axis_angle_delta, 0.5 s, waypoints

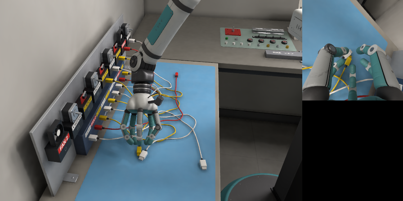R 673 55 55, 13 68 -72, 90 -39 -21, 42, tips 0 -29 147, 27 -9 147, 17 24 147, -17 24 146, -28 -9 147. Camera 723 708 688, -10 -80 -59, -99 14 -1

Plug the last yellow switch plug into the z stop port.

position: 0.4 0.0 -0.6; rotation: -0.13 0.15 0.98 0.5; gripper: 4.3; thumb: 0.0 0.0 0.0; index: 0.0 0.0 0.0; middle: 0.0 0.0 0.0; ring: 0.0 0.0 0.1; little: -0.1 0.0 0.0
